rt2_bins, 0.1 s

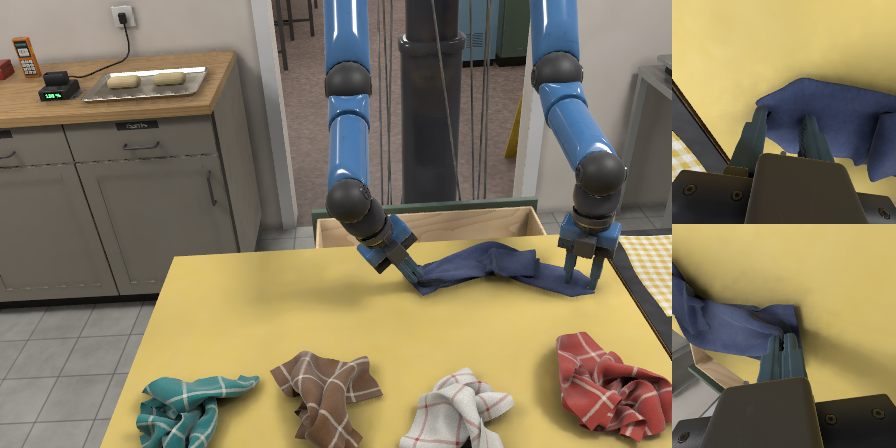R 572 -119 836, -16 50 -85, 36 -77 -53, 3. L 590 195 815, -1 0 -100, -50 -87 0, 34. Base. Camera 1492 -210 1547, -84 -4 -54, -1 100 -7

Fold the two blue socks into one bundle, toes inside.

0 128 128 128 128 128 128 255 128 128 128 128 128 128 177 128 128 128
